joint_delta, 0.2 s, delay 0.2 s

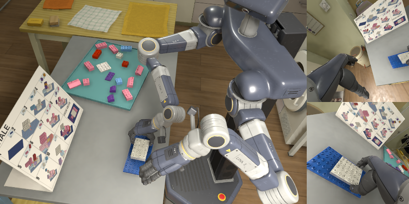R joints -19 83 -106 79 53 -93 122, 417 129 28, 2 -1 -100, 95 -32 2, 57, tips 15 11 124, 24 84 125, 6 83 125, -10 43 56, -22 41 51. L joints 89 81 -49 109 84 -96 13, 390 405 281, 0 0 -100, -100 0 0, 96, tips 15 12 123, 21 -106 124, 4 -106 125, -13 -107 122, -28 -104 102. Torso joints 549. Base. Camera 508 794 1034, -13 -66 -74, -99 13 5

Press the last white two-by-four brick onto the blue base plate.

R498477494476494520491485t503537491i499481497m499483496r500499500l501500500 L496501497494498502498500 T499 B500500500
